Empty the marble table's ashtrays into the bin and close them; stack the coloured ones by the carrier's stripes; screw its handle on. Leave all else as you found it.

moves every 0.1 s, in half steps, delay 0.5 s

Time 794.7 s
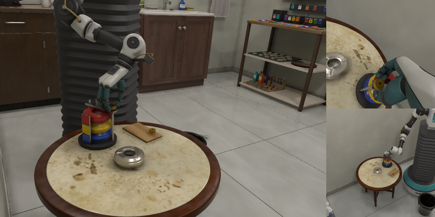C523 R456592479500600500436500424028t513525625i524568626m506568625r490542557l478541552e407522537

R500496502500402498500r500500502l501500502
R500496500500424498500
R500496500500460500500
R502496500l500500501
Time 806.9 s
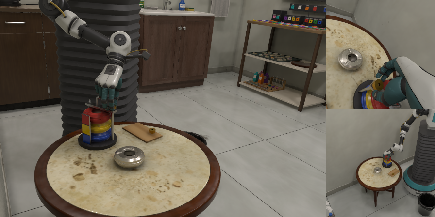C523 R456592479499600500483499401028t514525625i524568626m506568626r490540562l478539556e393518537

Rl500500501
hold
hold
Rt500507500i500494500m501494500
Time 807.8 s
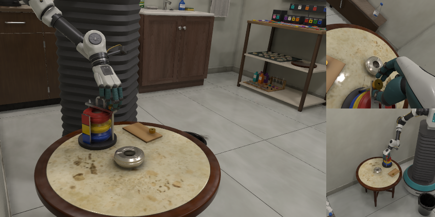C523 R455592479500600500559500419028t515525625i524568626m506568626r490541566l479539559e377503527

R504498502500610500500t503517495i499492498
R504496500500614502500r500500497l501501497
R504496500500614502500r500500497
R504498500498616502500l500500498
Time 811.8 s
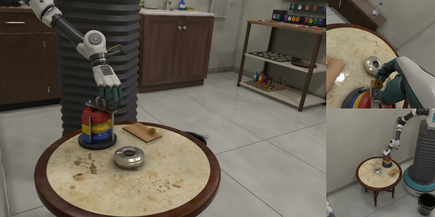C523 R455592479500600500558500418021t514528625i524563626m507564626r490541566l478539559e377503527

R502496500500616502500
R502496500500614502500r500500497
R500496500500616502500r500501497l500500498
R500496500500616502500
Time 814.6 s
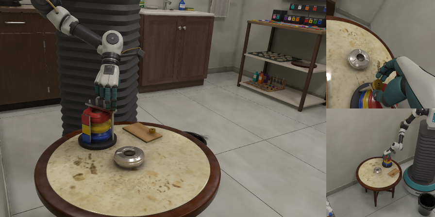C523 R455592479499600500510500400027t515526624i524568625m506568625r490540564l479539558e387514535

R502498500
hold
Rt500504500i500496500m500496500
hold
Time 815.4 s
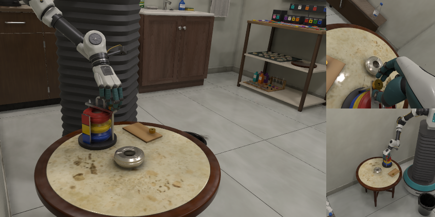C523 R456592479500600500558500419027t515526624i524568625m506568625r490540566l478539559e377503527

R502498502500602500500t502516496i499495498m500495497r500500497l501500497
R502496502500614500500t503516495i499494498l501501497
R504496500500616500500r500500497l501501497
R504496500500616502500t504516496i499492498m500493498r500500497
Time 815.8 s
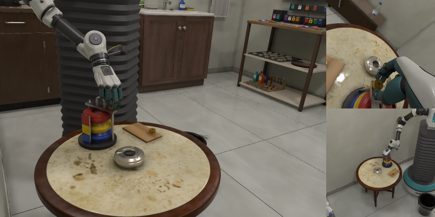C523 R456592479500600500557500418021t515528624i524564625m506564625r490540566l478539559e377503527

R504496500500614502500l500500498
R504496500500614502500r500500497l500500498
R502496500500614502500
R502496498500616502500r500501497l500501498
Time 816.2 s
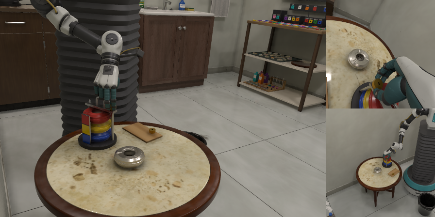C523 R455592479501600500488500401018t514530624i524564625m506563625r490540563l479539557e386514535

R502494498500592502500
R502494498500548502500
Rt505515495m499493497r500501498l500501498
hold
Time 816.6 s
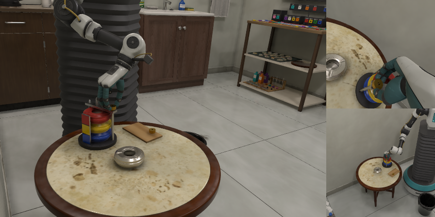C523 R455592479501600500426501433018t514530624i524563625m507562625r490540560l479540554e407522537

hold
R500496498498504500500t502508498i499496499m500497499l500500501
R500496498498502498500t499500500i500499500m501500500r500500501
R500496498500468498500t499498500i500502500m501503500
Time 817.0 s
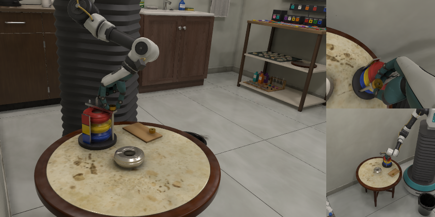C523 R456592479499600500401499488018t514530624i524564625m507563625r490541557l478541552e422520531

R500496498500428500500t500496500i500504500m500505500
R500496500500404500500i500504500
R500496502500402500500m500502500
R500496502500402500500i500501500m500501500r500499502l501499502
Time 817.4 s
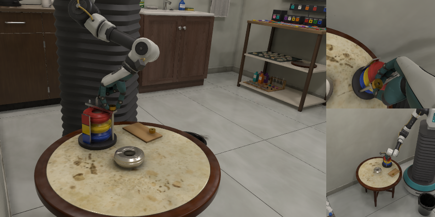C523 R456592479499600500401499490019t514529624i524564625m506562625r490542556l478542551e422520531

R500498502498400500500t501500500r500499504l501498503
R500498502498402500500l500499502
R500498502500402500500l501498503
R500498500502402498500r499501504l501498503
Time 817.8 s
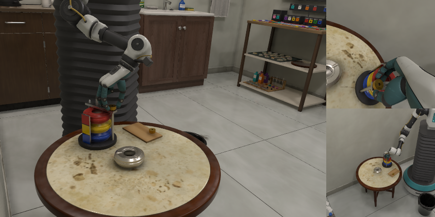C523 R456592479500600500418500443027t514526624i524568626m506567625r490542557l478542552e413522535

R500498500500402498500r499500504
R500498502500402498500l500500502
R500496502500408500500r500500502
R500496500502440500500r500500502l500500501
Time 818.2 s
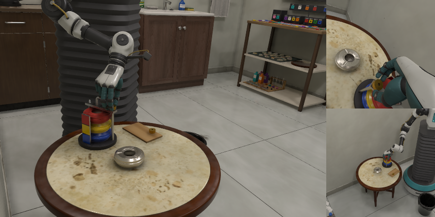C523 R456592479499600500475499403027t515525624i524568626m506568625r491541561l478540555e395519537

Rl500500501
R502498500500498498500
Rl500501501
hold
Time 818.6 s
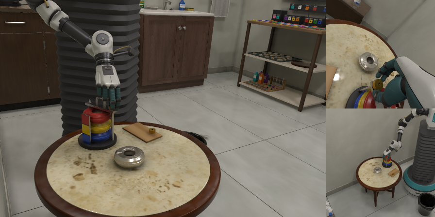C523 R456592479499600499544500410028t515525624i524568626m506568625r490541564l479538558e380508531

hold
Rt500505500i500494500m500495500
R502496500500502500500
Ri500494500m500495500
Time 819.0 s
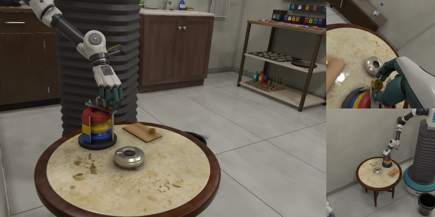C523 R456592479500600499559500419027t515525624i524568626m506568625r490541566l478538559e377503527

R502496502500510500500t500502499i499498499m500499499
R502498502500548500500t501508498i499496499m500497498r500500498l501500499
R502498500500590500500t502514496i499494498m500494497r500500497l501500497
R502498502500612500500t502516496i499493498m499493498
R502496502500614502500t502516496i499493498m499493498r500500497
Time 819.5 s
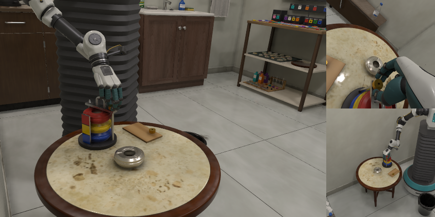C523 R455592479500600500558500419022t515528624i524564626m506565626r490541566l478539560e377503527

R502496500500616502500r500500497l501500498
R502498500500616502500l501501498
R502498500500616502500r500500497l501501498
R500496502500614502500t504516495m500493497l500500498
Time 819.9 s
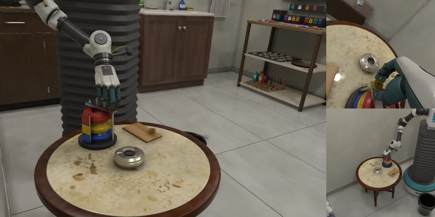C523 R455592479501600500529500404020t514528624i524563625m507564625r490541565l479539558e381509531

R500496502500616500500
R500496500500608500500r500501497l500500498
R500496500500568502500
R500496500500528502500
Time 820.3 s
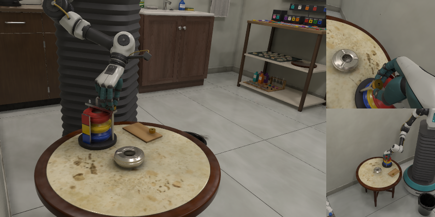C523 R456592479501600500450500413018t514529624i524562625m506563625r490541561l479539555e399520537

Rt503515496i498492498r500501498l500501499
Rt503510497i498494498m500495498
Rr500501499l500501499
R500496502500502500500t501505499i500497499m500497499
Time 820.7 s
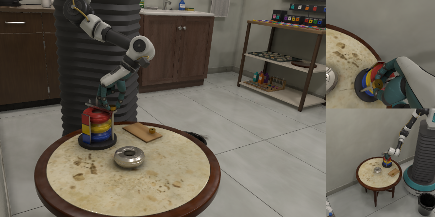C523 R456592479501600499403500476018t514530624i524562625m506563625r490541559l479540553e419521532

R500496502500506500500t500501500i501500500m500499500r500499501l500499501
R502496500500486500500t500499500i501502500m500502500r500499501
R502496500500446500500t500497500i500504500m500504500
R500498502500414500500
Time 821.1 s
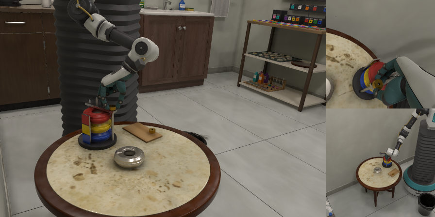C523 R456592479499600499401499488018t514530624i524563626m506563625r490542557l478541552e422520531

R498498504500402500500
R498496502500402500500i500502500r500500502l501500502
R500496502500402500500t501500500l501499504
R500498502500402500500i499501500r500499506l500499503
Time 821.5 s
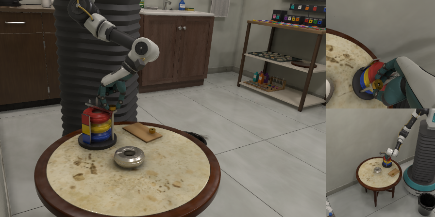C523 R456592479499600500401499486021t514528624i525563626m506565625r490541557l478540552e422520531

R500498502500402500500
R500498502500400498500r500500502l500500502
R500498502500402498500r500500502
R500496500500404500500r500500502
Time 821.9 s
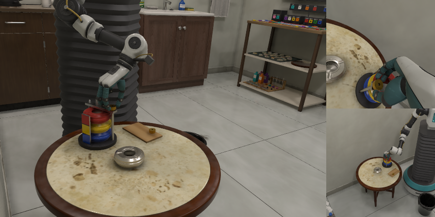C523 R456592479500600500429500429027t514526624i524567625m506568625r490541558l478540553e407522537

R500496500500402500500l501500502
R502496502502422498500r500500502
R500498502502460498500l500500502
hold
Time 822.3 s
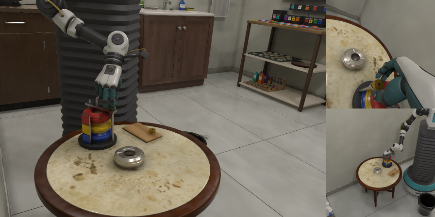C523 R456592479499600500493500400027t515526624i523568625m506568625r490540563l478539556e389515536

Rl500500501
hold
Rt500504500i500495500m501495500
R502498500500502500500
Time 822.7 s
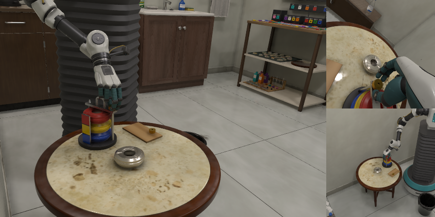C523 R455592479499600499555500416027t515526624i523568625m506568625r490540565l479539558e378504528

Rt500504500i500495500
R502498500500502500500t500501500i500499500m500499500
R500498502500512500500t501507499i500497499m500498499r500500499l500500499
R500498502500548500500t501513497i499494498m499495498r500500497l501500497
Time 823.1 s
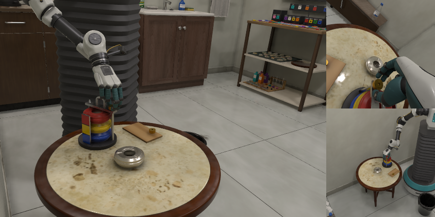C523 R455592479500600500559500419027t515526624i523568625m506568625r490540566l479539560e377503527

R502498500500588500500t502516495i499493497m499493497
R504496500500610500500r500500497
R502496500498616502500t503516495i499492498m500493498r500500497l501500497
R502496500498614502500
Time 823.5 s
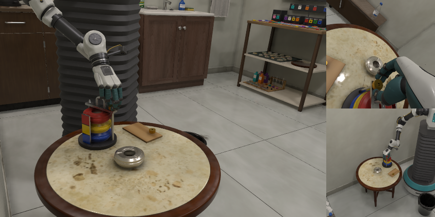C523 R456592479500600500558500418022t515527625i524564626m507564626r490540566l479539560e377503527

R502496500500616502500m500494498r500500497
R502496500500616502500r499500497l500500498
R502496500500616502500
R502496500500614500500
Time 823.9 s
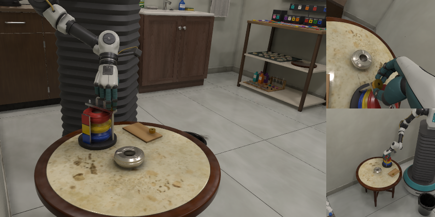C523 R455592479501600500499500400018t514530624i524564625m506562625r491540563l479539557e384512534

R502496500500608500500r500501498l500501499
R502496500500570502500
hold
Ri498491497r500501499l500501499
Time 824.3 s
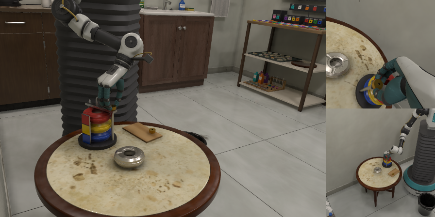C523 R455592479500600500426500433018t514529624i524563625m506562625r490540559l479539554e405521537

hold
R500496500
R500496500500504500500t502508498i499496499m500497499
R500496500500508500500t500501500i501500500m500499500l500499501
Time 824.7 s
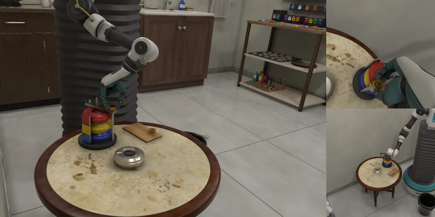C523 R456592479499600500401499487018t514530624i524563625m506562625r490541558l479540552e421520532

R500496500500486500500t500498500i500502500m500502500
R500496500500446498500t500496500i500504500m500504500
R500496500500414498500
R500498502500402500500
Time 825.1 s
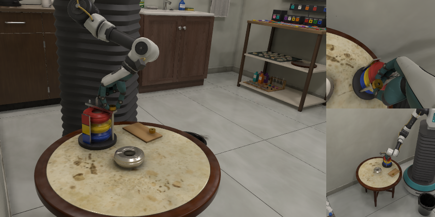C523 R456592479499600500401499488018t514530624i524563625m506562625r490541557l478541552e422520531

R500498504500402500500t501500500
R498498502500402500500m500501500r500499504l500500503
R498496502498402500500
R500498502498402500500r499501505
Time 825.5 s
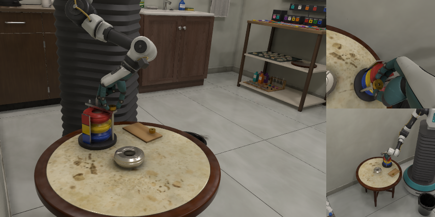C523 R456592478500600500406500466024t514527624i524566625m506566625r490541557l478540552e419521532

R500498502500402500500r500500505l501500502
R500498500500402500500
R500498502500402498500r500499503l500500502
R500498502502402498500r500500502l500500502
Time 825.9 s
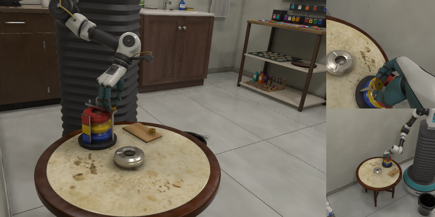C523 R456592479500600500450500413027t514526624i524568626m506567625r490541559l478540554e402521537

R500496502502424498500
R500496500500462498500
Rl501500501
R502498500500500500500
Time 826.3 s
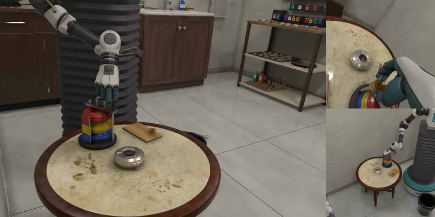C523 R456592479499600499510500400027t515526624i524568626m506568625r490541564l478540556e385513534

hold
Rl500499501
Rt500504500i500494500m500495500
hold
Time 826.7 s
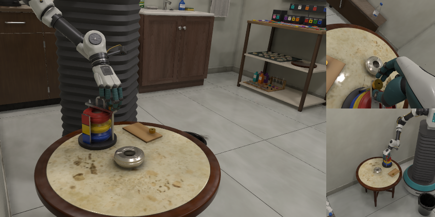C523 R455592479500600500558500419027t515526624i524568626m506568625r490540566l478540558e377503527

Ri500494500m500495500
Ri500499499m500499499
Rt501508498i499496498m500497498r500500498l500501499
Rt502514496i499494498m500494497r500500497l501500497
R500496502500506500500t502515495i499493498m500493497
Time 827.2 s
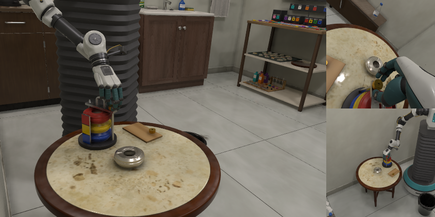C523 R456592479500600500558500419025t515526624i524567626m506567625r490540566l479539559e377503527

R502496500500546500500t501515496i499492498m500493497r500500497l501501497
R502496500500588500500m500492497r500500497l501500497
R502496500500612500500
R502496500500616502500r500500497l500500498
R502496500500616502500
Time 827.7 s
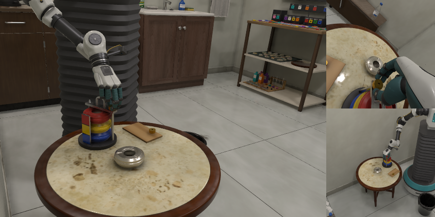C523 R455592479500600500558500419019t515529624i524563625m506564625r490540564l479539558e377503527

R500498502500616502500i498494498r500501497l500500498
R500496502500616502500
R500496502500616502500t503516495l500501498
R500496502500616502500t503515496r499501498
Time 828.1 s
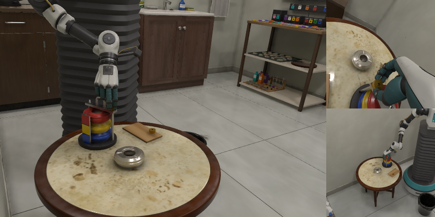C523 R456592479501600500500500400019t514529624i524562625m507563625r490540561l479539555e384512534

R500496502500608502500
R500496502500570502500
R500496502500528500500i499493498r500502499l500501499
hold
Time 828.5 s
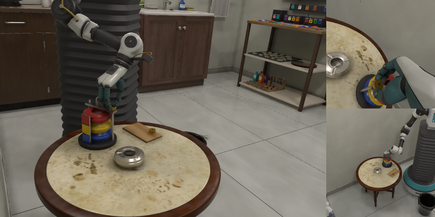C523 R456592479501600500427500432019t514529624i523562625m507563625r491541558l479539553e404521537

hold
R500496502500504500500t502511497i499495498m499494498
R500496502500500500500t500504499i500498499m500498499r500499500
R500496500500464500500t500499500i500501500m500501500
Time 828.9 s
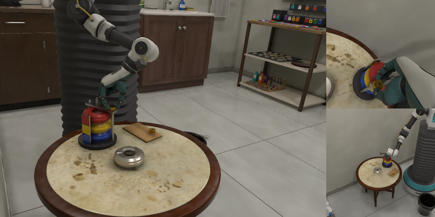C523 R456592479499600500401499488018t515529624i523562625m507564625r490542556l478541551e421520531

R500496502500420500500t500497500i500503500m500503500
R500496502500396500500t500497500i500503500m500503500
R500498502500392500500
R500496500500392500500
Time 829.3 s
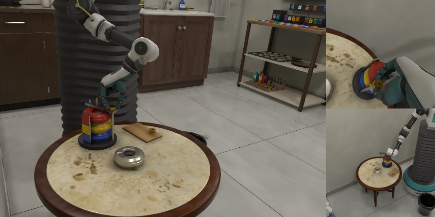C523 R456592479500600500401500490019t515529624i524563625m506564625r490543556l478542551e422520531

R500496502498392500500i500502500r500498502l500499501
R500496502498390500500r500498506l501498505
R500498502500396500500l500499504
R500498502500434498500l500499503
